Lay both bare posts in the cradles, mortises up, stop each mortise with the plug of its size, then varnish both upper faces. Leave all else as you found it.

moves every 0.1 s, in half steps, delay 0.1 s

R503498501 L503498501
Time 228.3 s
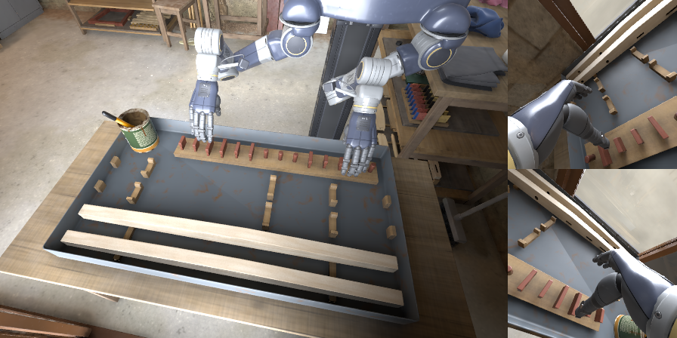C553 R466641398500600500482500402096t515488623i521606624m504606625r487607622l472604602e469642481 L565647372500600500518500598096t515512623i521394624m504394625r487393622l472396602e575648453

R503494501 L503496501
R503486501e500488500 L503486501e500488500
R501474502e503476501 L503474501e501474502
R501462504e503464501 L503462501e501464502
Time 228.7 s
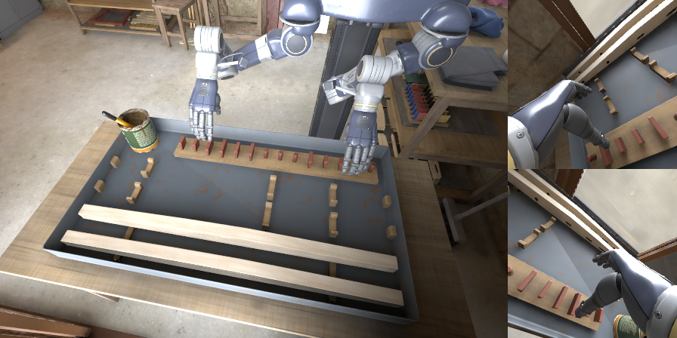C553 R466639398500600500482500402096t515488623i521606624m504606625r487607622l472604602e469640481 L565645372500600500518500598096t515512623i521394624m504394625r487393622l472396602e575647452

R503452503e497456499 L501454504e499458498
R503446501e495452498 L501448502e495454498
R503450501e497454497 L503452501e495454498
R503460501e500462500 L503460501e500460500
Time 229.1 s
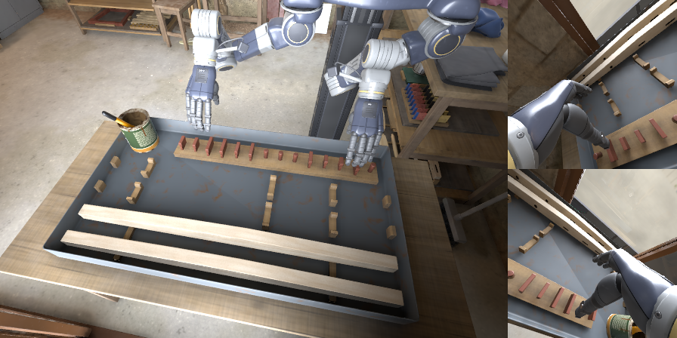C553 R465628398500600500482500402096t515488623i521606624m504606625r487607622l472604602e468631480 L565634372500600500518500598096t515512623i521394624m504394625r487393622l472396602e574638452

R503462501e502464499 L503462501e502462499
R503460501e502462499 L503460501e500460500
R503458501e500460500 L503458501e500460500
R503458501e500460500 L501460502e500460500
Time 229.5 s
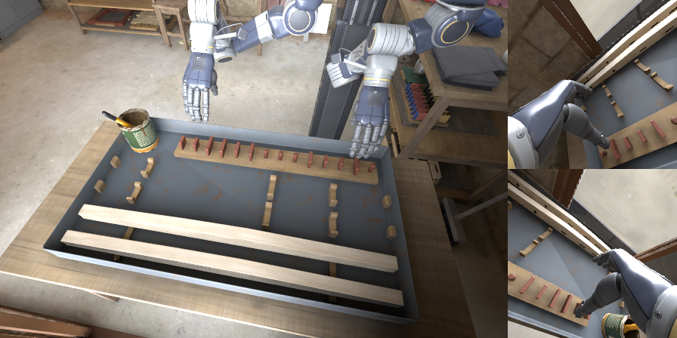C553 R466619398500600500482500402096t515488623i521606624m504606625r487607622l472604602e468622480 L565625372500600500518500598096t515512623i521394624m504394625r487393622l472396602e574628452

R503460501e500462500 L501460502e501462502
R503458501e500462500 L503458503e500460500
R503458501e500460500 L503458503e500460500
R503458501e500460500 L503460501e500460500
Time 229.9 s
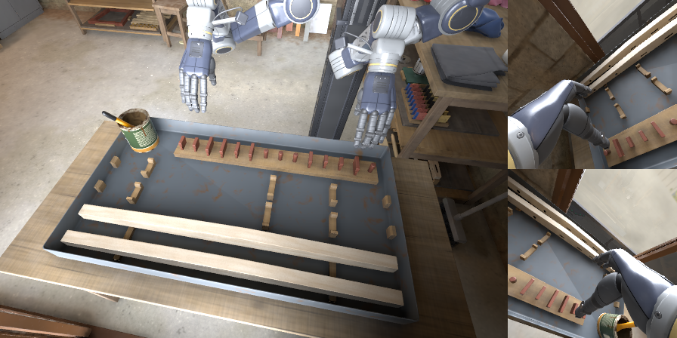C553 R466610398500600500482500402096t515488623i521606624m504606625r487607622l472604602e468613480 L565616372500600500518500598096t515512623i521394624m504394625r487393622l472396602e574619452

R501460504e500462500 L503460501e500460500
R501462504e503464501 L503464501e501464502
R503470501e506470504 L503472501e506468504
R503482501e506482504 L501484502e506480504
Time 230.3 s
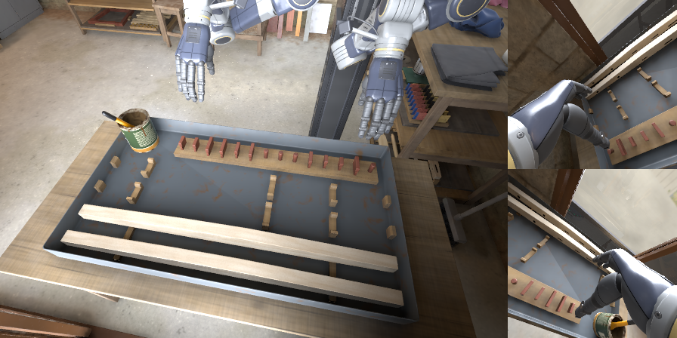C553 R465602398500600500482500402096t515488623i521606624m504606625r487607622l472604602e468604480 L565608372500600500518500598096t515512623i521394624m504394625r487393622l472396602e574611452

hold
hold
R503498501
hold
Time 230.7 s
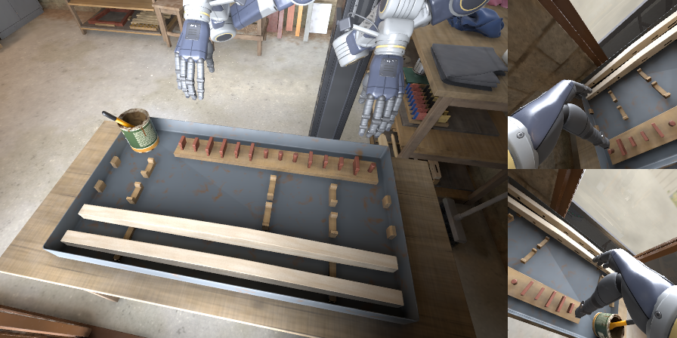C553 R465601398500600500482500402096t515488623i521606624m504606625r487607622l472604602e469602481 L565607372500600500518500598096t515512623i521394624m504394625r487393622l472396602e575608453

hold
B501498500
B502492500
B505482500
B509472500
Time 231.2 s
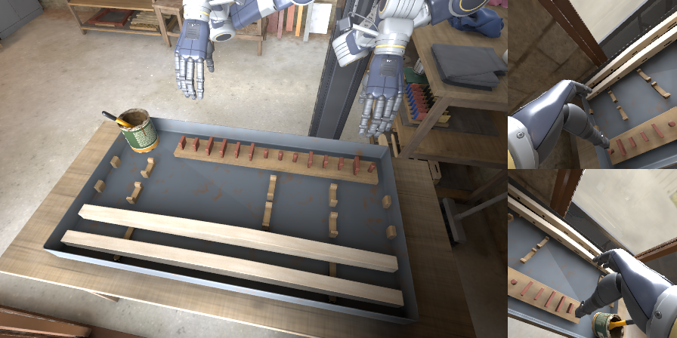C553 R465601398500600500482500402096t515488623i521606624m504606625r487607622l472604602e468602481 L564607372500600500518500598096t515512623i521394624m504394625r487393622l472396602e574608452

B511463500
B513456500
L499498503 B515450501
B516447501
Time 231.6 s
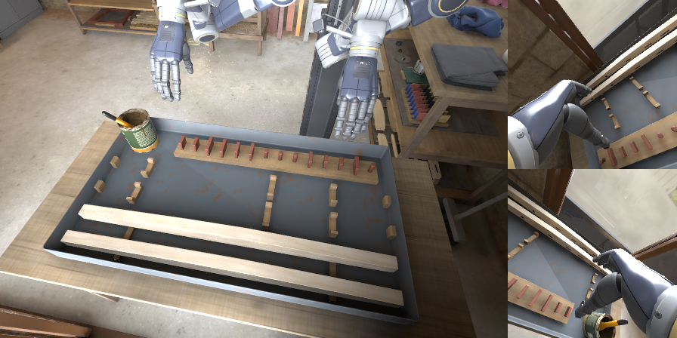C553 R448601396500600500482500402096t515488623i521606624m504606625r487607622l472604602e452602479 L548607370500600500518500598096t515512623i521394624m504394625r487393622l472396602e558608451

B516446500
B516446500
B516447500
B515451500
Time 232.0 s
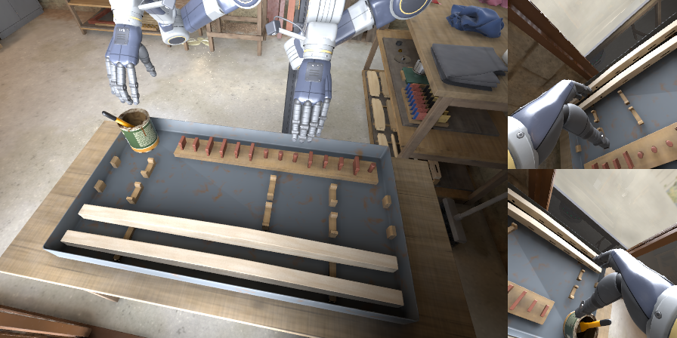C553 R423601393500600500482500402096t515488623i521606624m504606625r487607622l472604602e426602476 L522607367500600500518500598096t515512623i521394624m504394625r487393622l472396602e532608448

B513457500
B510464500
B508472500
B506481500
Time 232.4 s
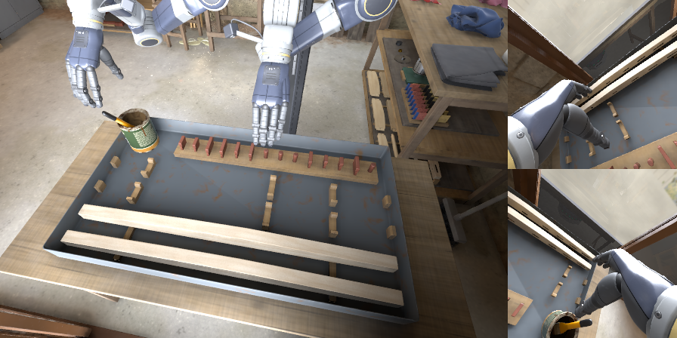C553 R402601391501600500482500402096t515488623i521606624m504606625r487607622l472604602e406601473 L502607365500600500518500598096t515512623i521394624m504394625r487393622l472396602e512608446

B503491500
hold
hold
hold
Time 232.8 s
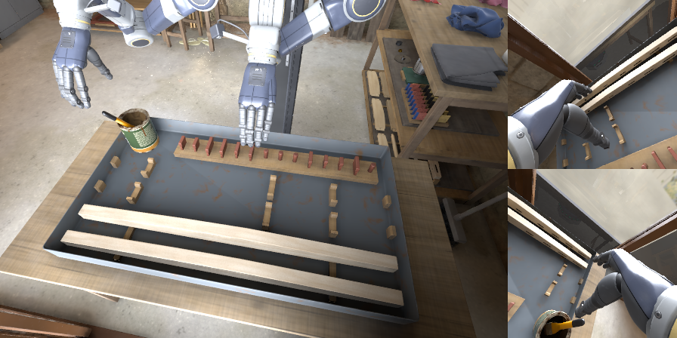C553 R397601390500600500482500402096t515488623i521606624m504606625r487607622l472604602e400601473 L496607364500600500518500598096t515512623i521394624m504394625r487393622l472396602e507608445

hold
hold
hold
hold
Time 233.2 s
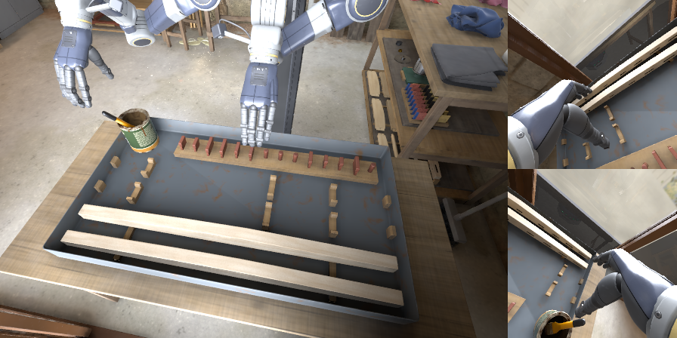C553 R397601390500600500482500402096t515488623i521606624m504606625r487607622l472604602e401602473 L497607365500600500518500598096t515512623i521394624m504394625r487393622l472396602e507608445

hold
hold
L503498497498500501500
L503494486494498500500
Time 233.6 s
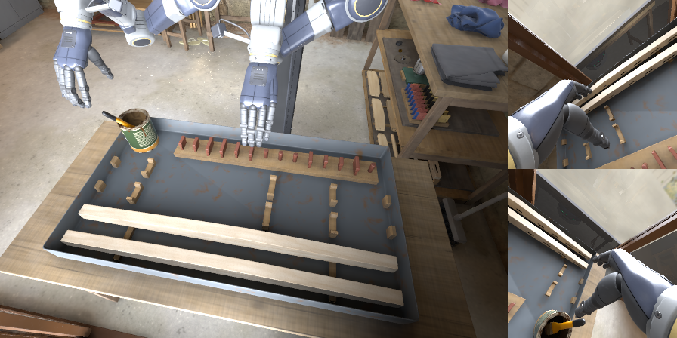C553 R397601390500600500482500402096t515488623i521606624m504606625r487607622l472604602e401602473 L497607364500600500518500598096t515512623i521394624m504394625r487393622l472396602e507608445

L506490472489498500500e507512475
L510486459485498500500e513518462
R503498501 L512484450483498500500e517522456
L514484443480496499500e522524452
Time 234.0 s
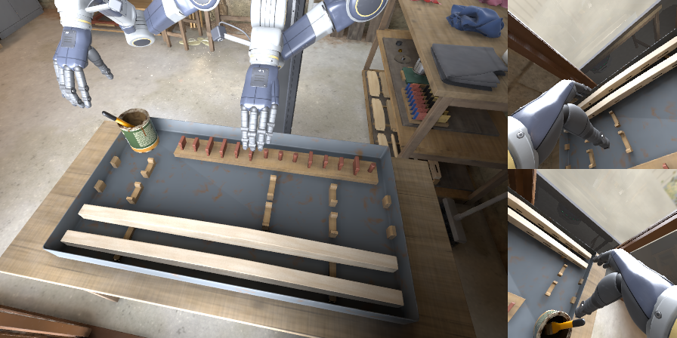C553 R397601390500600500482500402096t515488623i521606624m504606625r487607622l472604602e401601473 L498604356500600491516509598096t515512623i521394624m504394625r487393622l472396602e509612438

L516482433476496499500e528528448
L519484430474498500500e537532442
L523490428475500497500e545536441
L525498429477500496500e555536443
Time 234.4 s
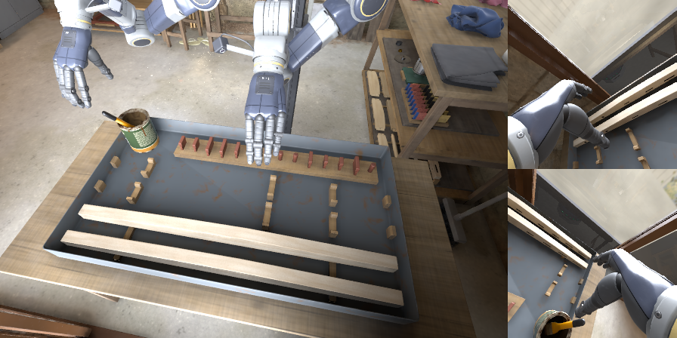C553 R397601390500600500482500402096t515488623i521606624m504606625r487607622l472604602e401602473 L501601343502597476514524596096t515512623i521394624m504394625r487393622l472396602e514616428

L526508431479500496500e563536449
L529520434481502497500e570536454
L530532440486504497500e573534462
L533544448490504496500e576532469
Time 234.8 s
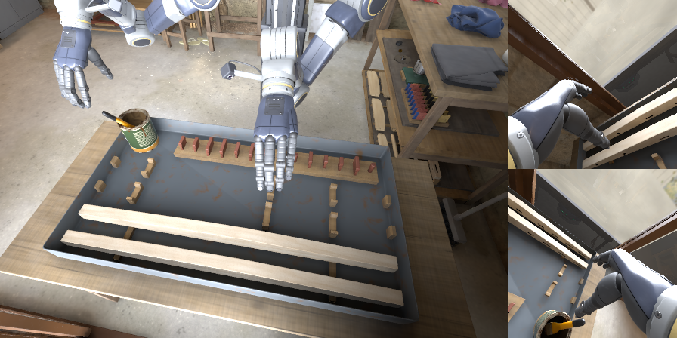C553 R397601390500600500482500402096t515488623i521606624m504606625r487607622l472604602e401602473 L506603326505592461516538591096t515512623i521394624m504394625r487393622l472396602e528624416

L535556453495504498500e576530480
L536568462498504501500e573528490
L536574472503504501500e571526499
L538578482506502504500e567522505
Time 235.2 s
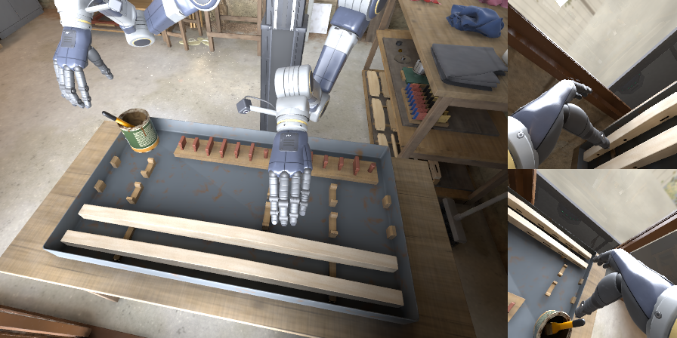C553 R397601390500600500482500402096t515488623i521606624m504606625r487607622l472604602e401602473 L513615315506590457520541589096t515512623i521394624m504394625r487393622l472396602e545631412

L537578489507502506500e559518513
L533578497509502507500e551516518
L529572503510500509500e542512518
L526564505508500510500e535510518
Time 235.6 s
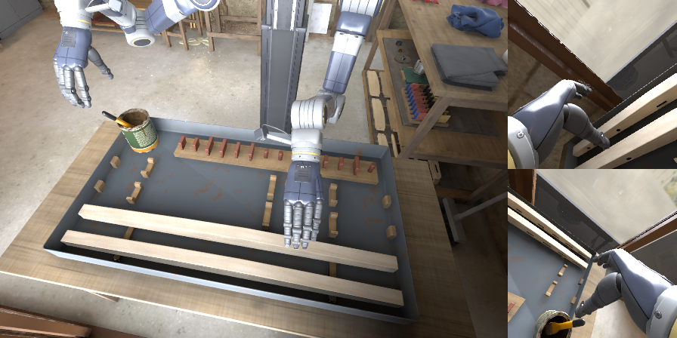C553 R397601390500600500482500402096t515488623i521606624m504606625r487607622l472604602e401602473 L521633312502593462520537591096t515512623i521394624m504394625r487393622l472396602e558635414

L520552507507498508500e528508517
L516542508507498506500e520506513
L512532508505500507500e513506512
L509518507e507504508
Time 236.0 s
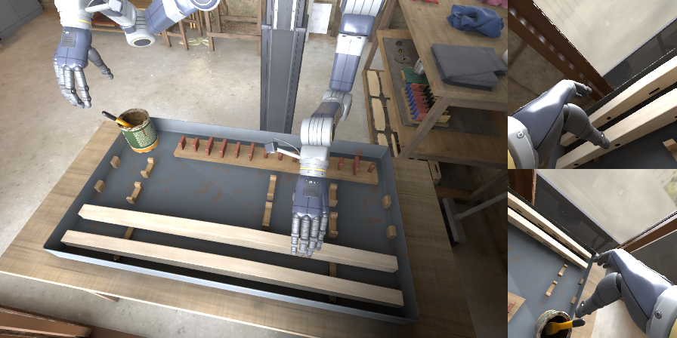C553 R397601390500600500482500402096t515488623i521606624m504606625r487607622l472604602e401602473 L525646313497595468517532593096t515512623i521394624m504394625r487393622l472396602e564637418

L506506504501500502500e503500503
hold
L503500501
hold
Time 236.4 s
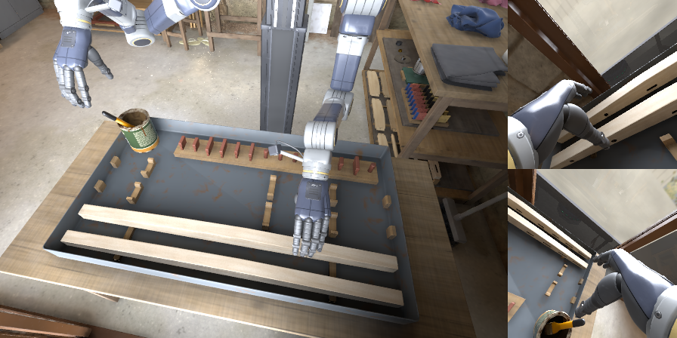C553 R397601390500600500482500402096t515488623i521606624m504606625r487607622l472604602e401602473 L526649314495595469517531594096t515512623i521394624m504394625r487393622l472396602e566638419

hold
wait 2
L503496503
hold
hold
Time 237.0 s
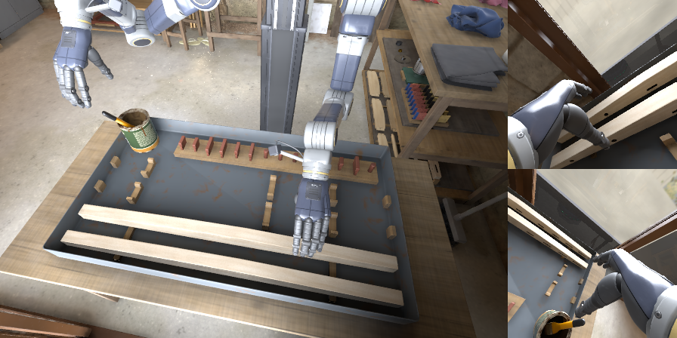C553 R397601390500600500482500402096t515488623i521606624m504606625r487607622l472604602e401602473 L526649314495595469517531594096t515512623i521394624m504394625r487393622l472396602e566638419

R503500501t500501500i500499500m500499500r500499500 L503500501t500499500i500501500m500501500r500501500
R507506495t500509501i500491501m500491500r500491500l500493504 L503502501t500491501i500509501m500509500r500509500l500507504
R509516485498500501500t500512501i500487501m500488500r500488500l500491505 L503504501t500488501i500513501m500512500r500512500l500509505
R517530472494500500500t500515501i500486501m500488500r500488500l501491504 L503508501t500485501i500514501m500512500r500512500l501509504
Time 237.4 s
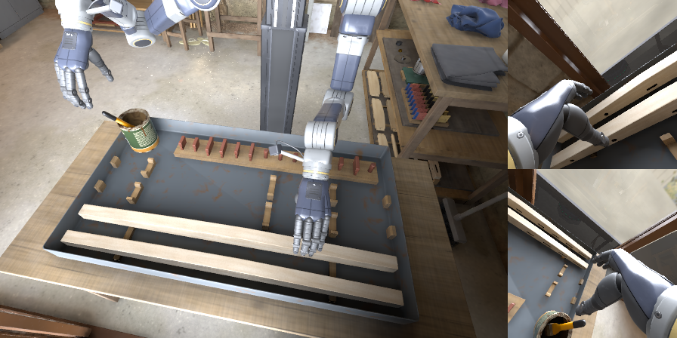C553 R397602389500600500482500402091t515494624i521599625m504601625r488601622l472601604e401602473 L526649314495595469517531594091t515506624i521401625m504399625r488399622l472399604e566638420

R524546458492500501500t500513500i500488500m500488500r500488500l501490504 L503512501t500487500i500512500m500512500r500512500l501510504
R531562442490500502500t500512500i500489500m500488500r500488500l500492502 L503518501t500488500i500511500m500512500r500512500l500508502
R537574431488500503500t500512500i500489500m500488500r500488500l500491502 L501522502t500488500i500511500m500512500r500512500l500509502
R539582426488500503500t500505500i500495500m500494500r500495500e539550478 L501522504t500495500i500505500m500505500r500505500
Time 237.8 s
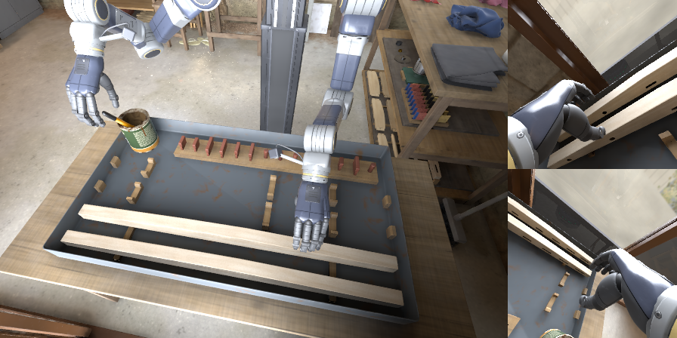C553 R404616376499600493482493402056t515512624i521581626m504583625r488583622l472587609e408613468 L526653314495595469516531594056t515488624i521419626m504417625r488417622l472413609e566638421

R538584424486500503500t500503500i500496500m500495500r500495500l500495500e540546477 L501522504t500497500i500504500m500505500r500505500l500505500
R538584424486500503500t500499500i500499500m500499500l500495500 L503524501t500501500i500501500m500501500l500505500
R541584425486500503500t500507499i500495499m500498499r500497500 L503524501t500493499i500505499m500503499r500503500
R540584423486500503500t500502500i500499500m500498500 L503522501t500498500i500501500m500502500
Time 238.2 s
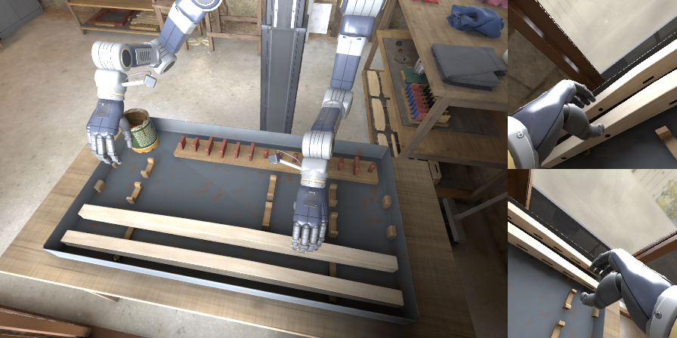C553 R411633360498599485483485403050t515514624i521578626m504579625r488579622l472581609e415621464 L526658314495595469517531594050t515486624i521422626m504420625r488421622l472419609e566639422

R538584424486500503500t500507500i500496500m500497500 L503522501t500493500i500504500m500503500
R537582427486500503500t500499500i500501500m500499500e533522469 L501518502t500501500i500499500m500501500
R536580429486500503500t500498500e526516468 L501514502
R531568438488500503500 L501510502502498499500
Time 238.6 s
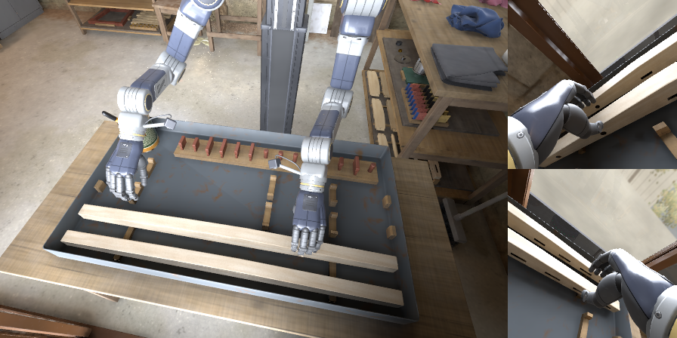C553 R420654341495597474483474405044t515518624i521576625m504577625r488578622l472580610e425629455 L526663314495595469517531594044t515482624i521424625m504423625r488422622l472420609e566639424

R525556451492500501500i500501500 L503504501i500499500
R515536468494500500500 L503500501
R510520481
R503508492496502501500
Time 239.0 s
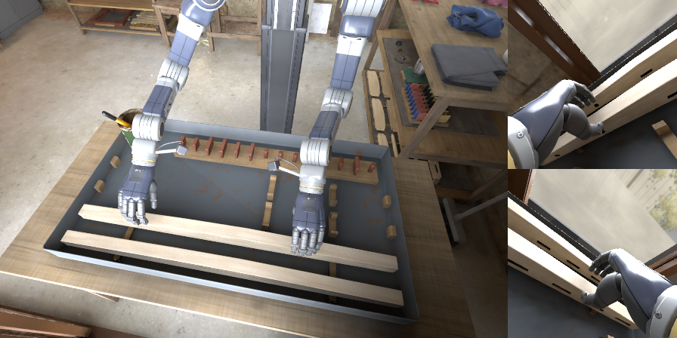C553 R424663333495595471484470406046t515516624i521577625m504577625r488578622l472580610e427630451 L526664314495595470516530594045t515483624i521423625m504423625r488422622l472420609e566639424

hold
R501498502
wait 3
R501496502
hold
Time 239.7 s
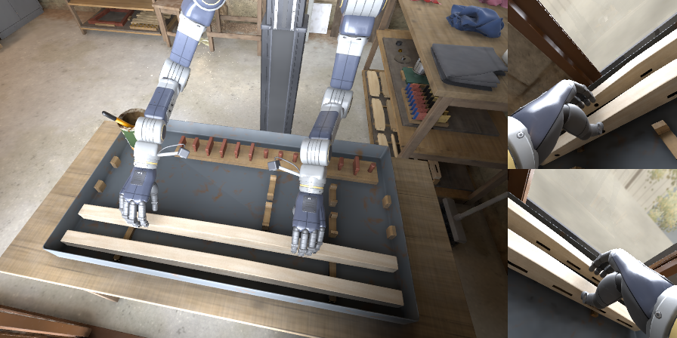C553 R424664332494595469483469406046t515516624i521577625m504577625r488578622l472580610e428631450 L526664314495595470516530594045t515483624i521423625m504423625r488422622l472420609e566639424

R501496502
hold
hold
hold
R501504502 L501504502
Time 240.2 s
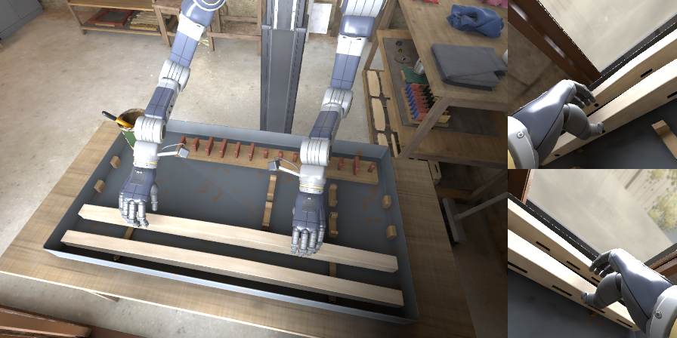C553 R424663332494595469483469406046t515516624i521577625m504577625r488578622l472580610e428630450 L526664314495595470516530594045t515483624i521423625m504423625r488422622l472420609e566639424

R499510503 L499510503
R499518503 L499518503
R501526502t500504500i500496500m500496500r500496500l500497500 L501524502t500496500i500504500m500504500r500504500l500503500
R501530502t500505500r500495500l500496500 L501528502r500505500l500504500
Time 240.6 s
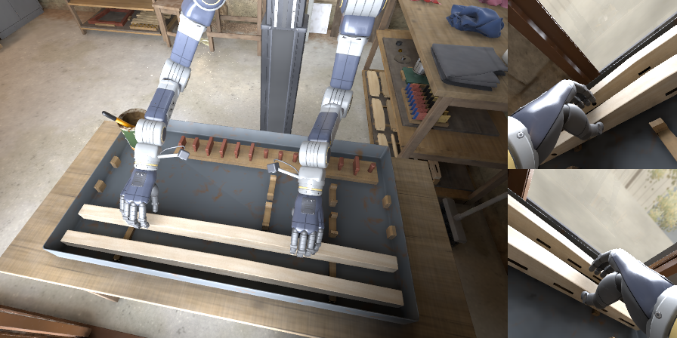C553 R423666332494595469483469406046t515516624i521577625m504577625r488578622l472580610e429631451 L526667314495595470516530594045t515483624i521423625m504423625r488422622l472420609e566639424

R501528504i500495500m500496500r500495500 L501526502t500496500i500505500m500504500r500505500l500504500
R503520503t500504500i500496500m500496500r500495500l500496500 L501518502t500496500i500504500m500504500r500505500l500504500
R503514501t500504500i500496500m500496500r500495500l500496500 L501512502i500504500m500504500r500505500l500504500
Rt499500500i500501500m500496500r500500499l500496500 Lt500501500i500505500m500504500r500501500l500504500
